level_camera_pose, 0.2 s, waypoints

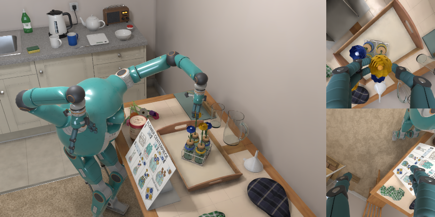R -319 949 1050, 0 100 0, 46 0 89, 126, tips 0 -75 146, 12 74 147, -12 74 147. L 228 1156 1523, -1 100 -2, 34 2 94, 42, tips 0 30 145, 12 -29 146, -12 -29 146. Base. Camera 1454, 1 59 80, 100 -2 0
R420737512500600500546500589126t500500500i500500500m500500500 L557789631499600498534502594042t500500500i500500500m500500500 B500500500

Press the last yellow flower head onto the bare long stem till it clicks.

L557791631499600498534502594027t500476492i500520494m500520495
